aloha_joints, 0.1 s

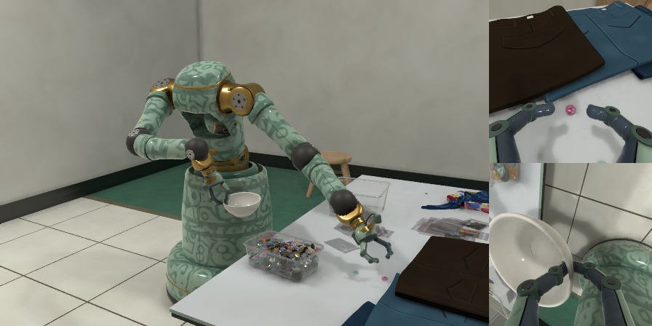R joints 83 -12 -84 79 73 -75 157, 336 228 99, -22 36 -91, 30 -86 -41, 0, tips 0 -4 95, 0 4 94. L joints 20 51 23 52 15 -34 132, 359 692 42, 34 72 -60, 91 -42 0, 26, tips 0 19 84, 0 -18 85. Torso joints 11. Camera 1369 959 526, -82 -52 -24, -54 84 -1
[0.354, 0.898, 0.397, 0.911, 0.264, -0.589, 2.303, 0.32, 0.000, 0.019, 0.084, 0.000, -0.018, 0.085, 1.448, -0.211, -1.467, 1.383, 1.281, -1.305, 2.736, 0.00, 0.000, -0.004, 0.095, 0.000, 0.004, 0.094, 0.011]

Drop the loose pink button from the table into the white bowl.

[0.399, 0.896, 0.372, 0.851, 0.263, -0.555, 2.286, 0.31, 0.000, 0.019, 0.084, 0.000, -0.018, 0.084, 1.448, -0.209, -1.465, 1.384, 1.282, -1.305, 2.735, 0.00, 0.000, 0.025, 0.064, 0.000, -0.031, 0.055, 0.011]
